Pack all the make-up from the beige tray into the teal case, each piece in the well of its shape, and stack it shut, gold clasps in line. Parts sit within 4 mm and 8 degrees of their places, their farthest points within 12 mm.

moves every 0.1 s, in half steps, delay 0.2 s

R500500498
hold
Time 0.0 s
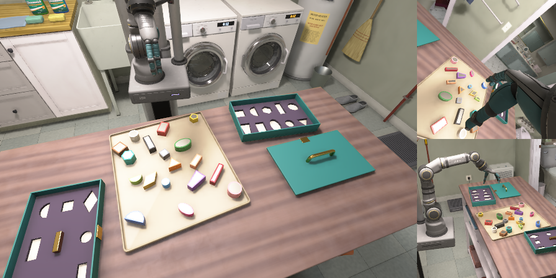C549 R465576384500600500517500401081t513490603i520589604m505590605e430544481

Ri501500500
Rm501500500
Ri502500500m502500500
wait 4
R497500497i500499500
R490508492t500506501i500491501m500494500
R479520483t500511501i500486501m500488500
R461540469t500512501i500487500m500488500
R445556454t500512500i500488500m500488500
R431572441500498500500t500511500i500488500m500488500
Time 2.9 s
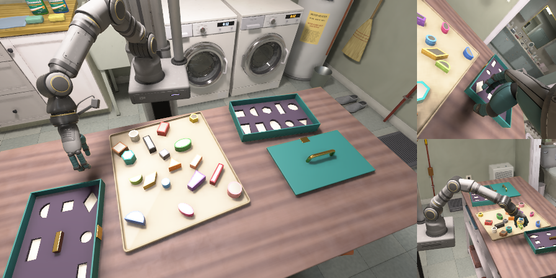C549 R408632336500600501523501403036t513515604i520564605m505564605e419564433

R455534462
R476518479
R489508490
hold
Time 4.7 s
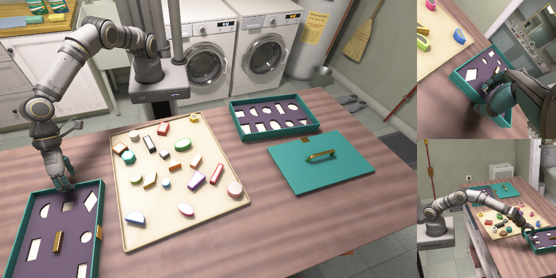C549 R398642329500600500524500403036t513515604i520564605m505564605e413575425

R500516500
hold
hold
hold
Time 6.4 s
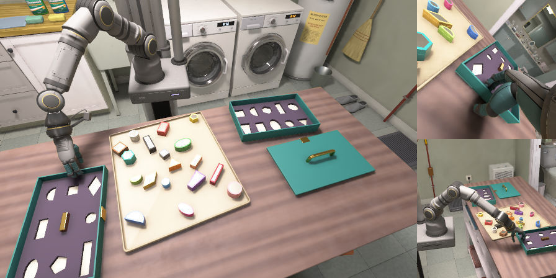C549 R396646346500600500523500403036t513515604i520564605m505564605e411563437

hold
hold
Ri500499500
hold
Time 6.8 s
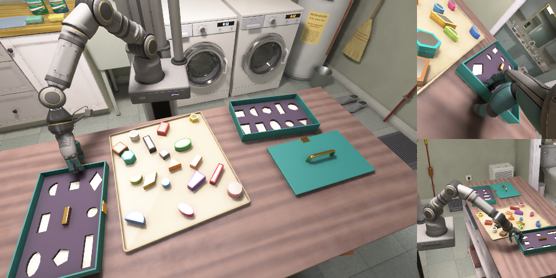C549 R396646348500600500524500403036t513515604i520564605m505564605e410562438

hold
R500498500
hold
R500494494
R503490487t500498500i500502500m500502500
R501478479500504500500
R498470474500510500500t500498500i500502500
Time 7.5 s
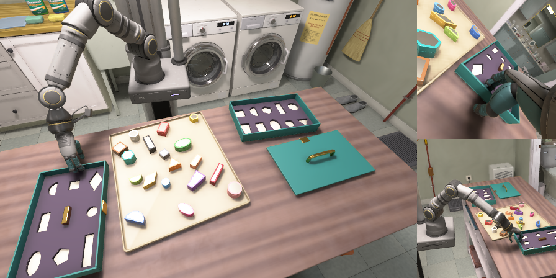C549 R396646348500600500524500403035t513515604i520563605m505563605e411563437

R492464467500522500500
R488464462500532500500
R486466452500540500500
R484470446500544500500
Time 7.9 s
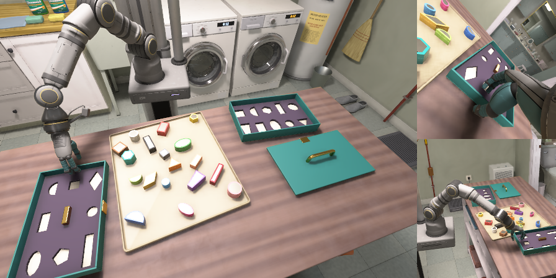C549 R395641343500600500514500401039t512513604i520565605m505565605e414563435

R483478440498546500500
R482486438498546500500
R485496442498544500500
R487504448498540500500
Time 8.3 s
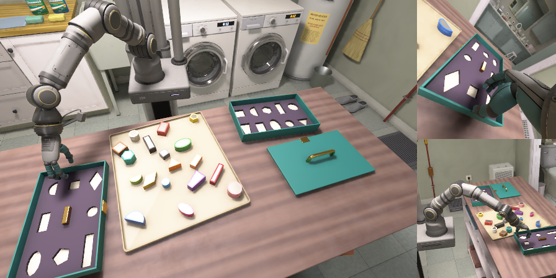C549 R392637334500600500489500401039t512513604i520565605m505565605e420568430

R492510459500532500500
R493510471499522502500
R496508484
R499504494498506500500
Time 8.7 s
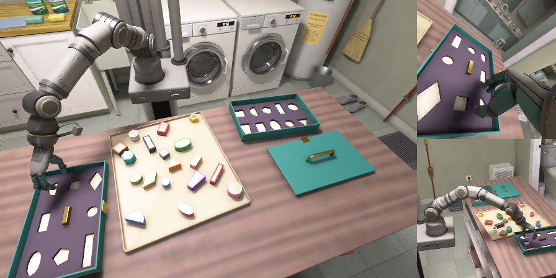C549 R391638327501600500470500404039t512513604i520565605m505565605e423575423

R500502500500502500500
hold
R500500500
hold
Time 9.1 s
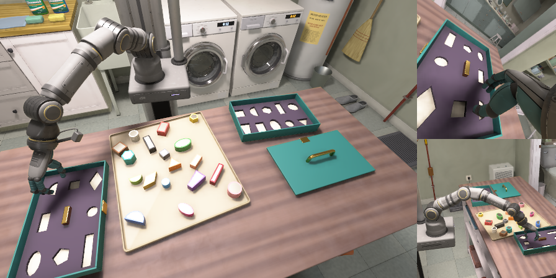C549 R390638325500600500467500406039t512513604i520565605m505565605e424576423

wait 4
R498500500
hold
hold
B502503502
B509512507
B519524514
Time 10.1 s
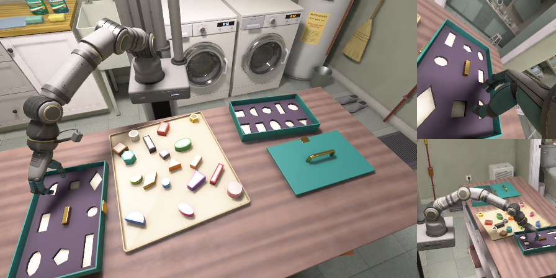C549 R390638325500600500467500406039t512513604i520565605m505565605e424577423

B528537521
B533545526
B536549528
B535548527
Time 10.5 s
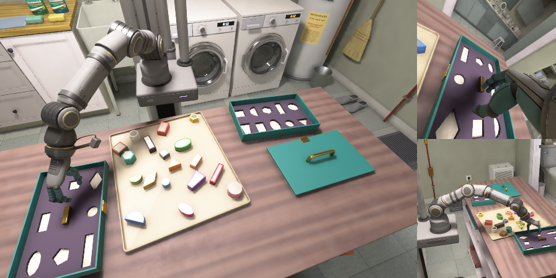C549 R418639315500600500473500404039t512513604i520565605m505565605e442577415

B532543524
B525534520
B516522513
hold
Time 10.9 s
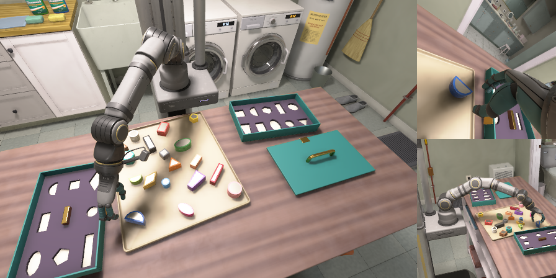C549 R446639306500600500479500402039t512513604i520565605m505565605e467577407

hold
hold
hold
R502500500
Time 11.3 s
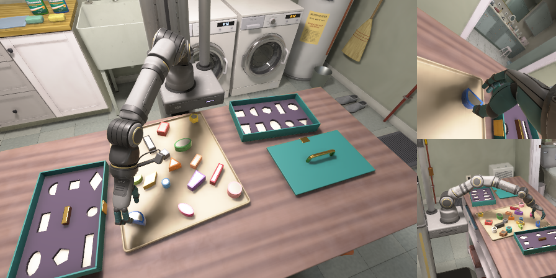C549 R450638305500600500480500402039t512513604i520565605m505565605e470577406

hold
hold
R500510498
R501522496
R501540496
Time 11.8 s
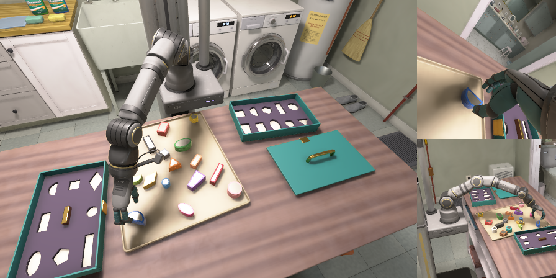C549 R450639305500600500480500402039t512513604i520565605m505565605e470577406

R501548496t500503500i500497500m500497500
R500544498t500505500i500495500m500495500
R500534498t500505500i500495500
R500520500t500504500i500495500m500495500
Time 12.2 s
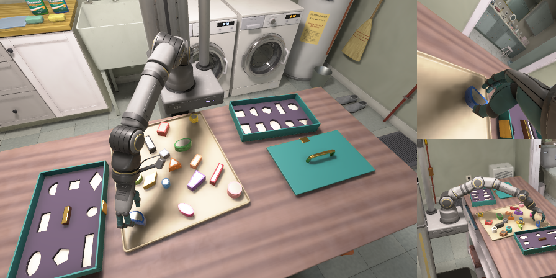C549 R450646304500600500480500402033t513516604i520562605m505562605e470580405

R500512500t500504500i500495500m500495500
Rt500504500i500495500m500495500
Rt500499500i500499500m501500500
Rt501505499i500498499m500499499
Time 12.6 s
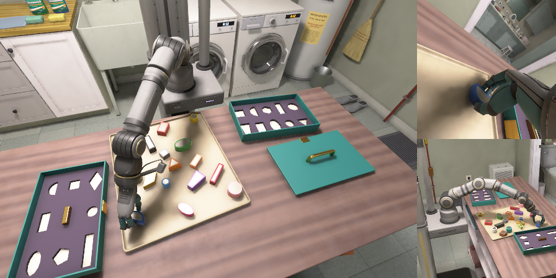C549 R450648304500600500480500402027t512518605i520558605m506558605e470581404

Rt501510498i499496499m500496499
Rt501514497i499494499m499494498
hold
R503496505t501513497i499493498m500493498
R512488514500498500500
R526478531500492500500m500494498
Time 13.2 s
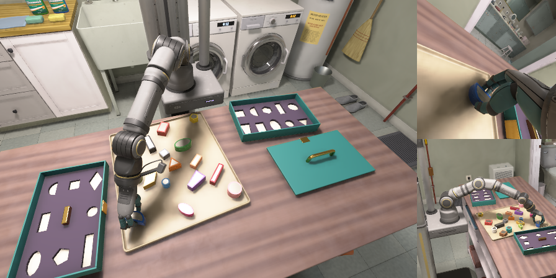C549 R450648304500600500480500402024t512520604i520557605m505557605e470580404

R546468550500482500500t502514497
R562464573500470500500
R575464586500460500500
R581466593500454500500
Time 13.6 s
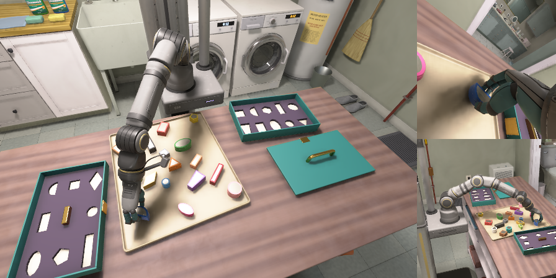C549 R455645310500600500485500401024t513520604i520557605m505557605e472571410

R584470596502452500500
R584472596502450500500
R587474598502450500500
R587474598502450500500
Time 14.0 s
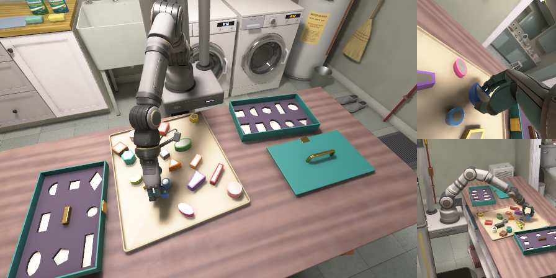C549 R468640325500600499510499401024t513520604i520557605m505557605e470558422

R587476598502450500500
R585480598502450500500
R584482596502450500500
R584484596502450500500
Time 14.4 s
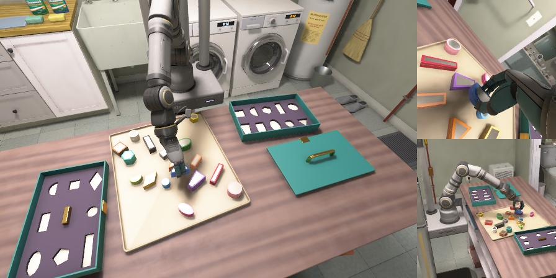C549 R482636341500600500538500407024t513520604i520557605m505557605e468550434

R587486598502450500500
R587488598500450500500
R587490598500450500500t500513496
R587492598502450500500
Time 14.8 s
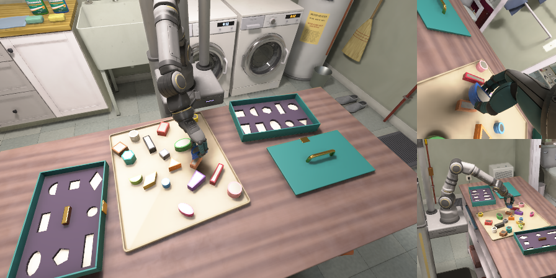C549 R498633359499600500565500424024t513520604i520557605m505557605e469547444

R587496598502450500500
R587498598502450500500
R587502598502450500500
R587504598502450500500
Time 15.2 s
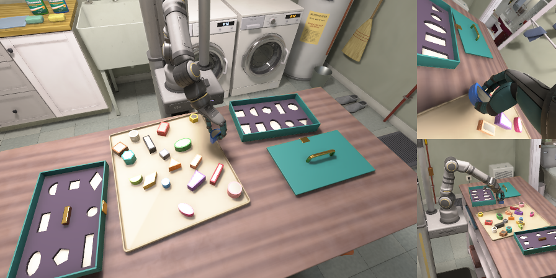C549 R513632375499600499584500445024t512520604i520557605m505557605e471545451

R584508596502450500500
R584512596501450498500
R584516596501450498500
R584520596502450500500
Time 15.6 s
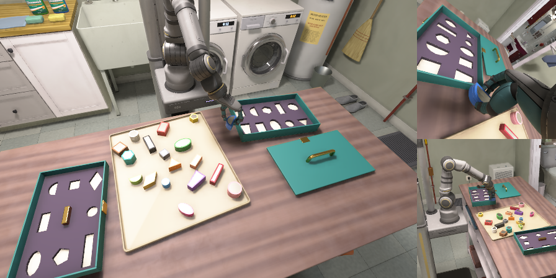C549 R527634391499600500596501471024t512520604i520557605m505557605e473544455

R584526594500450500500
R581532591500452500500
R575534584500456500500
R561534571502462500500
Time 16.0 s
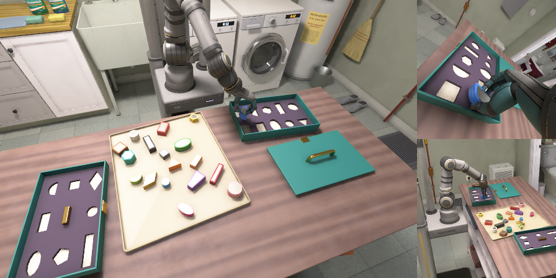C549 R540637405499600500600501496024t512520604i520557605m505557605e475545453

R546528552502472500500
R529520532501482498500
R514510515
R503502505500496498500
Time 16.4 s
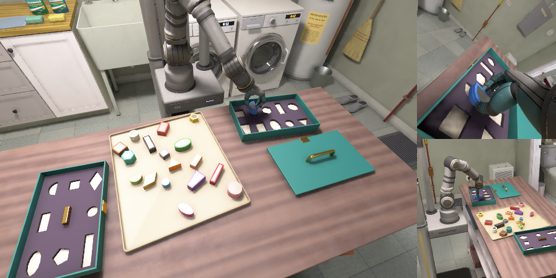C549 R550642417499600500599501517024t512520604i520557605m505557605e477546447

hold
hold
hold
R501502498500498498500
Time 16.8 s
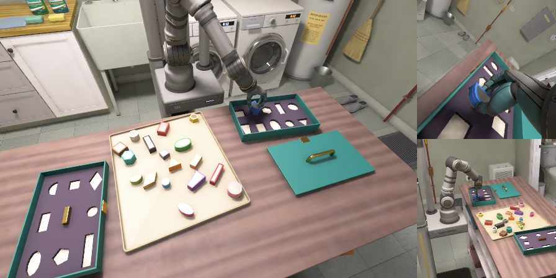C549 R551643418500600500598500519024t512520604i520557605m505557605e478546446

R503506497498496499500
R503508497
R501508498
R500510498
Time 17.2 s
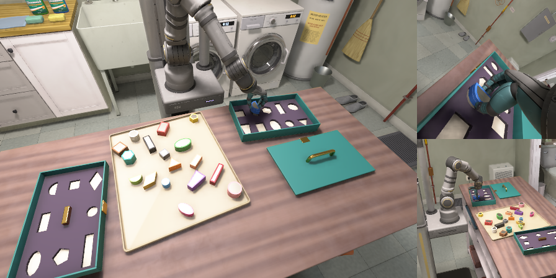C549 R552644418501600499598499521024t512520604i520557605m505557605e478547445

R500512498500500498500
R500516498
R500516498
hold
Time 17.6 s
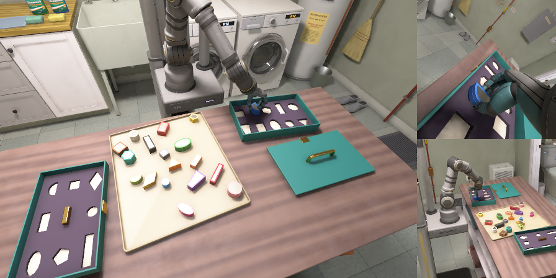C549 R552646418501600498598499521024t512520604i520557605m505557605e478547443

R498506499
hold
hold
hold
